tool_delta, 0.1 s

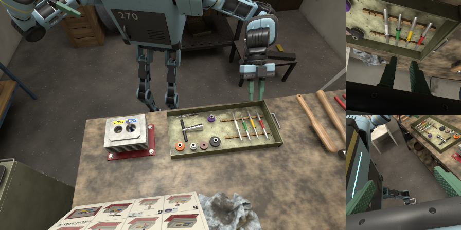R -333 337 702, 83 55 -9, -21 16 -96, 110. L 283 592 452, 2 73 -68, 100 4 8, 25. Base. Camera 720, -4 84 54, 100 5 0

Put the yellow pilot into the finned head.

R500500500 L499507499496498501500 B500500500
